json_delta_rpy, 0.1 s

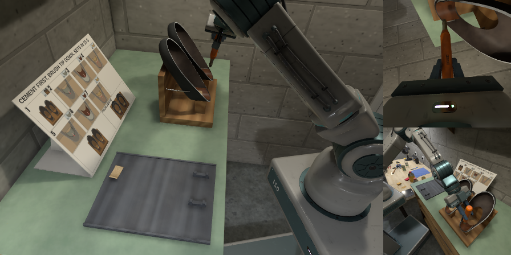R 202 -629 255, -12 -71 -70, 93 -32 16, 25. Camera 501 311 665, -17 -73 -66, -98 19 4

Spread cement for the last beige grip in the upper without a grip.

{"arm": {"position": {"x": 2.3, "y": -3.5, "z": -5.1}, "grip": 0.00}}
